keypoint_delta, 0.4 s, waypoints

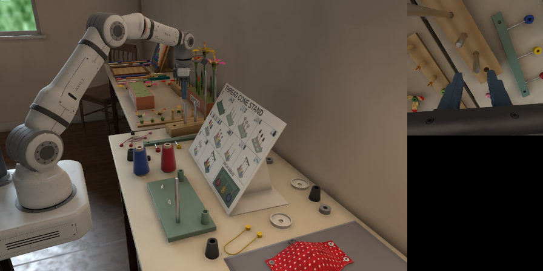R -78 403 1309, 0 100 0, -1 0 -100, 34. Base. Camera 576, 0 41 91, 100 -1 0

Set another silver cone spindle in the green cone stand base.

R502565499498500500498500500 B500500500
